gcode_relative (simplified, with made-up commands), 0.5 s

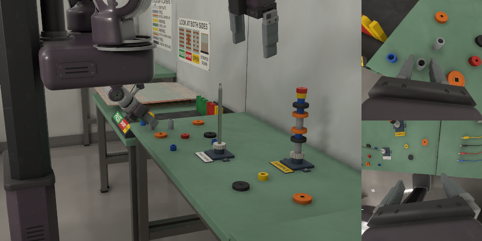R 323 -255 439, 23 23 -95, 17 -97 -19, 94. L 360 608 33, 71 20 -68, 27 -96 -1, 41. Base. Camera -171 -1098 543, 35 90 -27, 93 -36 -1

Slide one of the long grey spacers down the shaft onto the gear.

T1 G91 G1 X-0.2 Y-0.3 Z0.0
T2 G91 G1 X-0.5 Y-0.5 Z-3.6 A0.0 B0.0 C0.0 S1.0
